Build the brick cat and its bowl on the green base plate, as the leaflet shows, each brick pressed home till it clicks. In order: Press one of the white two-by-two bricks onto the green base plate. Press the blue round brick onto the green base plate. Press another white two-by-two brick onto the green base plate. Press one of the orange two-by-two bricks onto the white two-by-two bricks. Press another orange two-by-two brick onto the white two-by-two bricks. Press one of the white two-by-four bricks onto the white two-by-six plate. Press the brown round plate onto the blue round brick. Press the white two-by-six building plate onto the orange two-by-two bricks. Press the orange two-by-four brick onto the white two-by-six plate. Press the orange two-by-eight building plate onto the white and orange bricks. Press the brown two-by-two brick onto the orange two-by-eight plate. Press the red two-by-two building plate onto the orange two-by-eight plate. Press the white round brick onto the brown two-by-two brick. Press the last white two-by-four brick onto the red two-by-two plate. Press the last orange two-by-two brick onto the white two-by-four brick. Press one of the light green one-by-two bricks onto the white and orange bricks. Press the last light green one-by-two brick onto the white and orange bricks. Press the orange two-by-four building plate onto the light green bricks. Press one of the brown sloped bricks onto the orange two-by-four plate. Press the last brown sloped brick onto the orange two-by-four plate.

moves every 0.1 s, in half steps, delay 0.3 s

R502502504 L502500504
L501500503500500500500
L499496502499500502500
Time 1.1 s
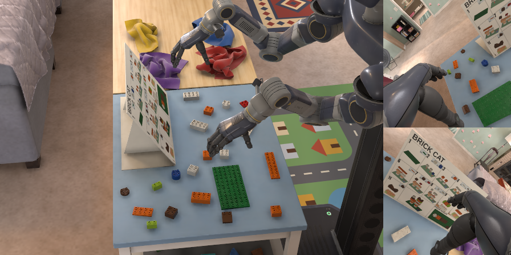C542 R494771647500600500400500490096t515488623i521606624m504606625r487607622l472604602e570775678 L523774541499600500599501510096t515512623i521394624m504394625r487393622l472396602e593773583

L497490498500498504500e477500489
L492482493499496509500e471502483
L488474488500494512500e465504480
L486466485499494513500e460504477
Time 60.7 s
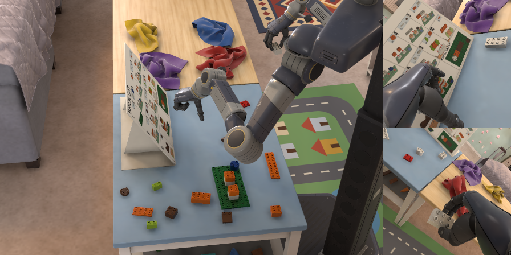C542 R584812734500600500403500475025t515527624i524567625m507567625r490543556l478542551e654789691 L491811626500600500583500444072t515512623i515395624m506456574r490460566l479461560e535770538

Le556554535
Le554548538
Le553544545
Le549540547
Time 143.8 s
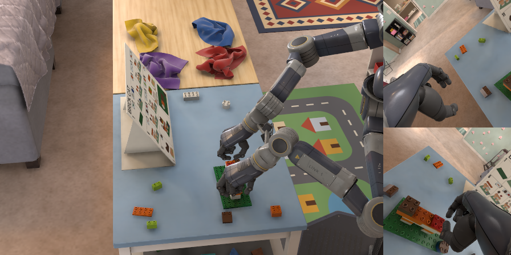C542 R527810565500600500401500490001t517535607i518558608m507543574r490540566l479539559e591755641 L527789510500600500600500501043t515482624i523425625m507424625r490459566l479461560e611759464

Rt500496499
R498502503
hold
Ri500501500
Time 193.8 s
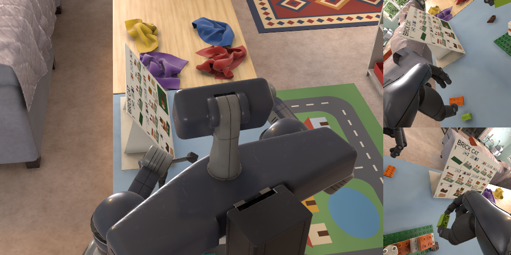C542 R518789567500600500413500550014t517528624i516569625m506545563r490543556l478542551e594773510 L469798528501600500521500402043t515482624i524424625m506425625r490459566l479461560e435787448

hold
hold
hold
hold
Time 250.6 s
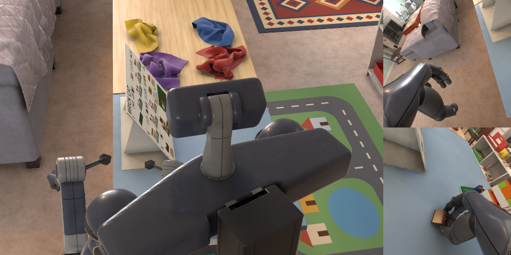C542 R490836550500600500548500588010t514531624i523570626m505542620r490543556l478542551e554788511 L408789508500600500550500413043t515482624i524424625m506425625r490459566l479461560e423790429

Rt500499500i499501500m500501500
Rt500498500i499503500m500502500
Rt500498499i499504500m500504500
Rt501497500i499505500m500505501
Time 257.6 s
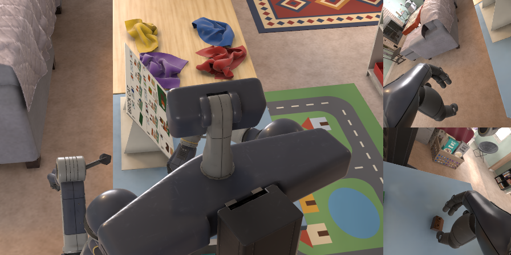C542 R488827553500600500455500410043t515518624i524576625m506575625r490540566l479539560e558770532 L408789509500600500550500413043t515482624i524424625m506425625r490459566l479461560e423790429

hold
R501498498500500500500
hold
R501502498
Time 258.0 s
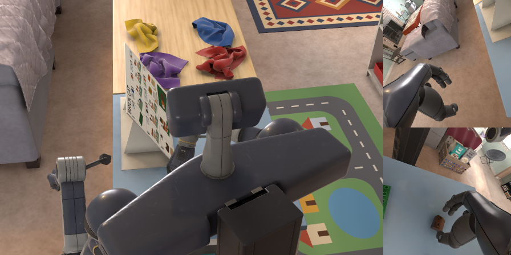C542 R488828553500600501462501407043t515518624i524576625m506575625r490540566l479539560e555767534 L408789509500600500550499413043t515482624i524424625m506425625r490459566l479461560e423790429

R499518497500498500500
R498532496500494500500
R498534496500494500500
R499530497500496500500
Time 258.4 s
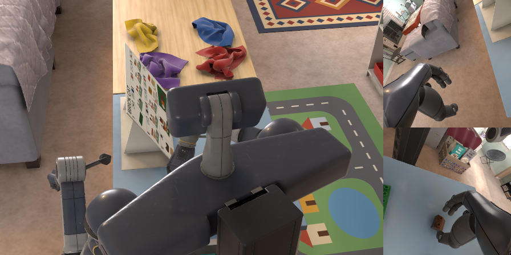C542 R488829553500600500462500407043t515518624i524576625m506575625r490540566l479539560e555767534 L408789509500600500550499413043t515482624i524424625m506425625r490459566l479461560e423790429

R501516498500496500500
R501504498
hold
hold
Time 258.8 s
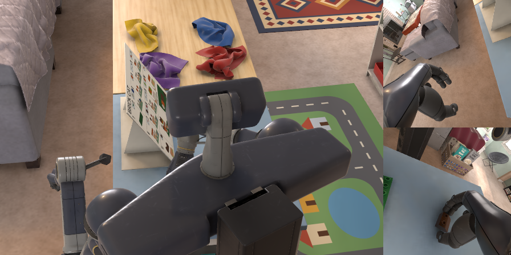C542 R488836552500600500466500406043t515518624i524576625m506575625r490540566l479539560e552769533 L408789509500600500550499413043t515482624i524424625m506425625r490459566l479461560e423790429

Rt500505500i500495500m500496500
hold
Rt500505500i500495500m500495500
Rt500505500i500495500m500496500
Ri500495500m500496500
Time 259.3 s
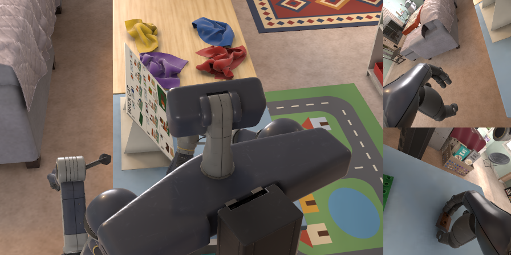C542 R488836552500600500467500406039t515519624i524573625m506574625r490540566l479539560e551769533 L408789509500600500550500413043t515482624i524424625m506425625r490459566l479461560e423790429

Rt500505500i500495500m500496500
Rt500501500i500499500m500495500
Rt500502500i500498500m500499500
Rt501513497i499494498m500496498r500500498l500500498
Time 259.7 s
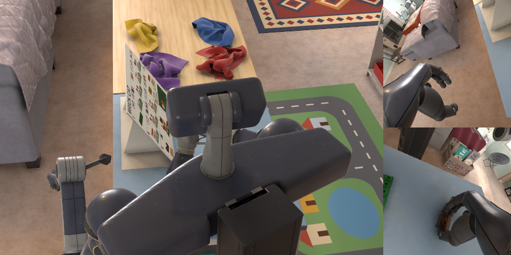C542 R488836552500600500467500406030t515523625i524568626m506569625r490540566l479539560e551769533 L408789509500600500550500413043t515482624i524424625m506425625r490459566l479461560e423790429

Rt502524493i498489497m499492496r500500497
Rt503531489i498486495m499488495l501500497
Rt503529490r500500497
R504486498500502500500i498485495m500487495r500500497l501501497
R508464498500506500500
R513438501500510500500r500500497l500500498
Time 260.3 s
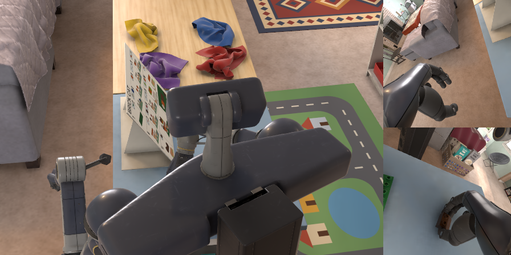C542 R488836552500600500467500406026t515526624i524566625m506567625r490540564l479539558e551769533 L408789509500600500550499413043t515482624i524424625m506425625r490459566l479461560e423790429

R518412501500514500500l500500498e542482508
R522398501500516500500r500501497l500500498e546476508
R525396501498518499500e541478505
R536402502498526499500r500501498l500501498e548484498
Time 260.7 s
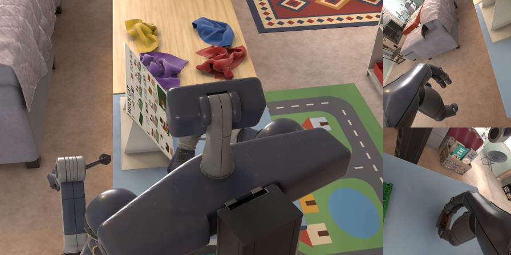C542 R489828552500600500463500407026t515526624i524566625m506567625r490540561l479540555e555768533 L408789509500600500550499413043t515482624i524424625m506425625r490459566l479461560e423790429

R551412504500538500500e563492483
R566430506500550500500e574502469
R575458507497558501500r500501499l500501499e576516449
R579482507497562501500e571528435
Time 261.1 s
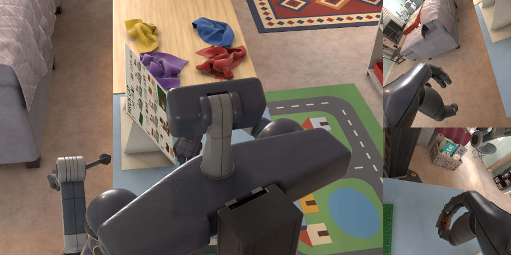C542 R495806553500600500449500414026t515526624i524566625m506567625r490541558l479540553e566764534 L408789509500600500550499413043t515482624i524424625m506425625r490459566l479461560e423790429

R581494508500562500500e563530428
R577502508501560498500r499501499e551530425
R572508507500556500500e536530426
R557516505500544500500e524526440
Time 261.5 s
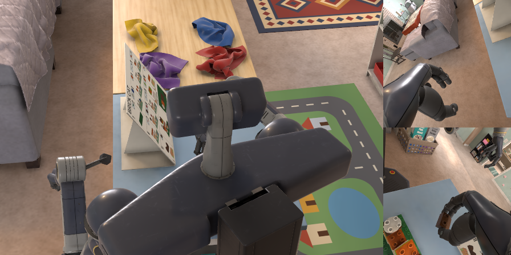C542 R514796555500600500414500449026t515526624i524566625m506567625r490542556l478542551e587769519 L408789509500600500550500413043t515482624i524424625m506425625r490459566l479461560e423790429

R534524501501524498500e509518461
R512522500501510498500
R503510499
hold
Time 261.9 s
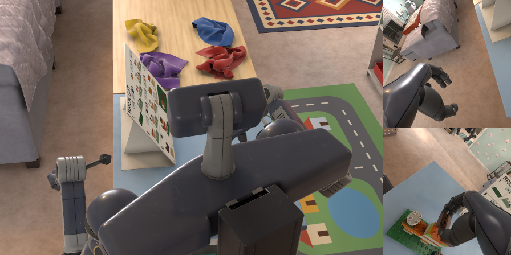C542 R527798557499600500402499482026t515526624i524566625m506567625r490543556l478542551e592774507 L408789509500600500550500413043t515482624i524424625m506425625r490459566l479461560e423790429

hold
hold
hold
hold
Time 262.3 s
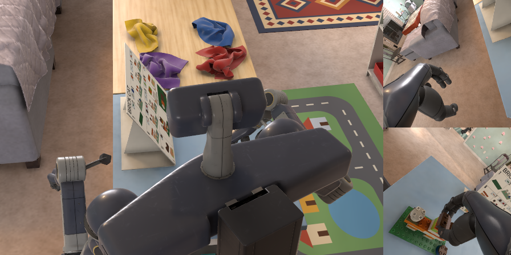C542 R529801557500600500401500487026t515526624i524566625m506567625r490543556l478542551e592776504 L408789509500600500550500413043t515482624i524424625m506425625r490459566l479461560e423790429

R498498496
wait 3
R501506503500504500500
R500512507500506500500
R499512506500504500500
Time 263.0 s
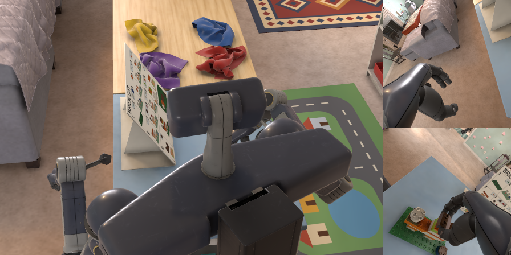C542 R528801557500600500401500487026t515526624i524566625m506567625r490543556l478542551e592776504 L408789509500600500550499413043t515482624i524424625m506425625r490459566l479461560e423790429

R499510502
hold
hold
hold
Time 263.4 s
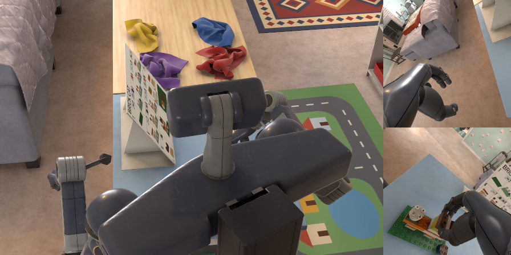C542 R528803559500600500401500489026t515526624i524566625m506567625r490543556l478542551e592776504 L408789509500600500550500413043t515482624i524424625m506425625r490459566l479461560e423790429

R500498500
R500496500
R500498500
R501502498
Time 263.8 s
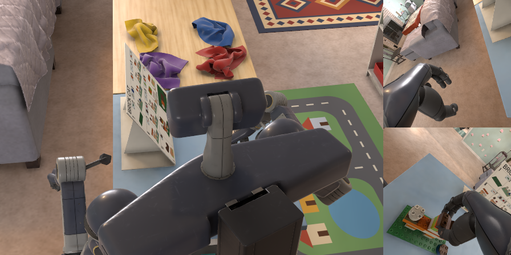C542 R528803559500600500401500489026t515526624i524566625m506567625r490543556l478542551e592776504 L408789509500600500550500413043t515482624i524424625m506425625r490459566l479461560e423790429

R501508498
R501510498
R501514498
R501518498
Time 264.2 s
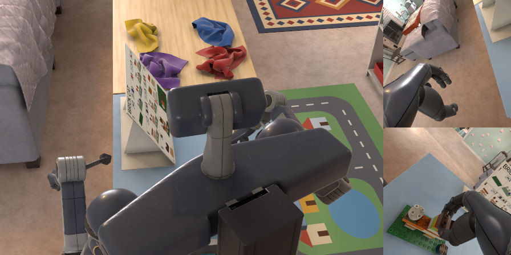C542 R528803559500600500401500489026t515526624i524566625m506567625r490543556l478542551e592776504 L408789509500600500550500413043t515482624i524424625m506425625r490459566l479461560e423790429

hold
hold
R501506498t501515496i499493498m499493498
R501498498t501500500i500499500m500499500
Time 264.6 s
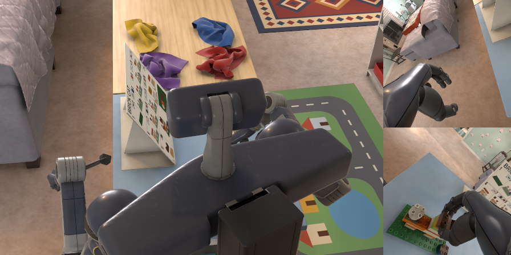C542 R528804559500600501401500490026t514526624i524566625m506567624r490543556l478542551e591777503 L408789508500600500550500413043t515482624i524424625m506425625r490459566l479461560e423790429

R501496498t500499500i500501500m500501500
R501494498t500498500i500503500m500503500
R501482498t500497500i500504500m500504500
R500472500
R498472515500496500500t500497500m500501500r500499501l500499501
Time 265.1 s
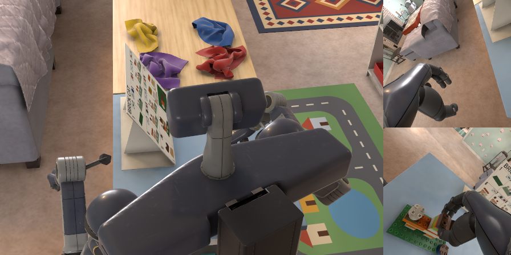C542 R528804559500600500401500489029t515524624i524567625m506568625r490543556l478542551e591777504 L408789509500600499550499413043t515482624i524424625m506425625r490459566l479461560e423790429

R497476529500494500500t500499500i500501500r501497503l500500503
R497484521i500501500m500501500r500498506l500499504
Rl501497504
Rt501501500r500500503l501498505
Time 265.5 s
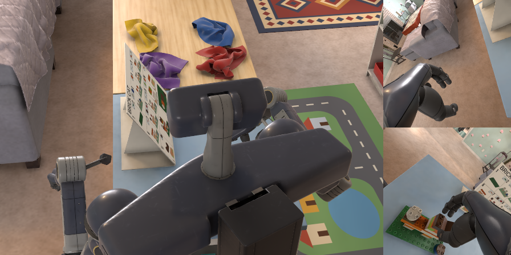C542 R528799561500600500401500488035t515521624i524571625m506571625r490542556l478542551e592774507 L408788509500600500550500413043t515482624i524424625m506425625r490459566l479461560e423790429

Rr500500502
Rr500500502
Rr500500502l500500502
Rt500508500i500492500m500492500r500500503
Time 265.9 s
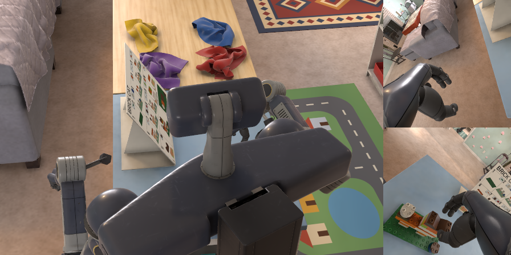C542 R528797564500600500401500487036t515521624i524572625m506572625r490540562l478539557e591772510 L408789509500600500550500413043t515482624i524424625m506425625r490459566l479461560e423790429

Rt500512500i500488500m500489500
Rt500512500i500488500m500489500l501500500
Rt500502500i500498500m500499500
Rt501510497i499495498m500495498r500500499l501500499
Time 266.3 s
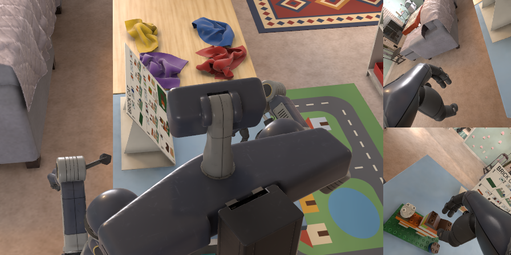C542 R528798564500600500401500487029t515525624i524568625m506568625r490540565l478539560e591772510 L408789509500600499550499413043t515482624i524424625m506425625r490459566l479461560e423790429

Rt500502500i500499500m500498500r500500501l501500500
Rt501510497i499494498m500495498r500500499l500500499
Rt501516494i499491497m499493497r500500497l500500497
Rt499499500i500501500m500501500r500501500l500500501
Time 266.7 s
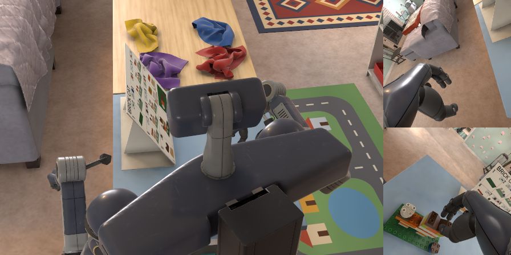C542 R528798564500600500401500487010t516535623i523559625m506561624r490540565l479539559e591772510 L408789509500600500550500413043t515482624i524424625m506425625r490459566l479461560e423790429

Rt500504499i500499500m500498500r500501500l500500499
Rt499492504i501503502m501502503r500500502l500500502
Rt500498501i500501501m500501501
Rt501508497i499495498m500496498r500500499l500500499
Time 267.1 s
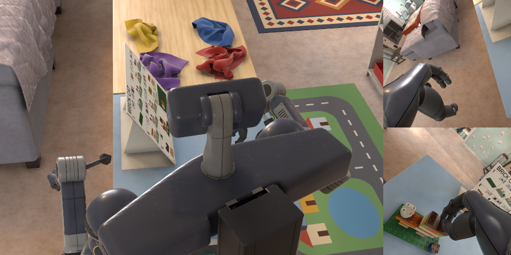C542 R528798564500600500401500487000t516542621i523556624m506557623r490540564l479539558e591772510 L408789509500600500550500413043t515482624i524424625m506425625r490459566l479461560e423790429

Rt500497501i500500501m500500501r500500501l500500501
R499504497
R499512497i501503501e502498501
R499518497i500501500
R498518499
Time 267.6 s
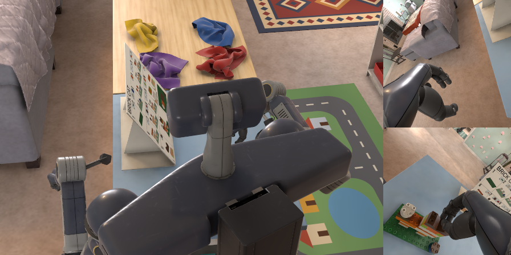C542 R528798564500600500401500487000t515542623i523556625m506556624r490540565l478539559e591772510 L408789509500600500550500413043t515482624i524424625m506425625r490459566l479461560e423790429

R501518498500498500500
R503522499
R503522499i501503501m500503501
Ri502505502m500504502
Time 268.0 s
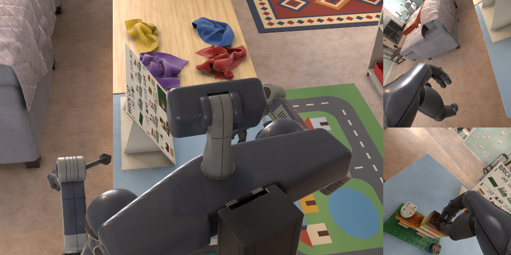C542 R527800564500600500401500487004t515537624i523555625m506556625r490540566l478539560e591773509 L408788509500600500550500413043t515482624i524424625m506425625r490459566l479461560e423790429

R505516499i502506502m500505503
R505506499i502507503m500506504
R505494499i502508503m500506504
R503482499i502507503m500506504
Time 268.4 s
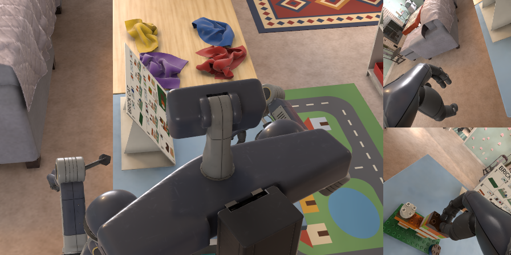C542 R527801564499600500401499486002t515537624i523553624m506554623r490540566l478539560e591773509 L408789508500600500550500413043t515482624i524424625m506425625r490459566l479461560e423790429

R499478497i502505501
R499486497500500500500i500499499m500499499
Ri499496498m500497498
Rm500497498
